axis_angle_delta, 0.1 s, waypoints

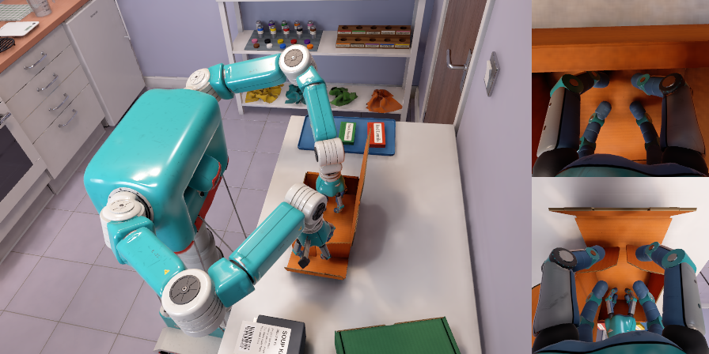R 476 -166 121, 5 21 -98, -70 71 12, 49, tips 0 -32 123, 31 0 123, 0 31 123, -31 0 123. L 482 64 15, 2 2 -100, 73 69 3, 36, tips 0 25 123, 25 0 123, 0 -25 122, -25 0 123. Base. Camera 592 -751 973, -25 66 -71, 96 24 -11

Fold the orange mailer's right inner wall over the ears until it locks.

right position: 0.0 -3.1 0.0; rotation: -0.45 -0.74 0.50 0.5; gripper: 5.4; thumb: 0.0 -0.4 0.0; index: 0.4 0.0 0.0; middle: 0.0 0.3 0.0; ring: -0.4 0.0 0.0
left position: 0.0 0.0 -0.6; rotation: -0.25 -0.96 0.14 0.1; gripper: 3.7; thumb: 0.0 0.0 0.0; index: 0.1 0.0 0.0; middle: 0.0 -0.1 0.0; ring: 0.0 0.0 0.0
base: 0.0 0.0 0.0
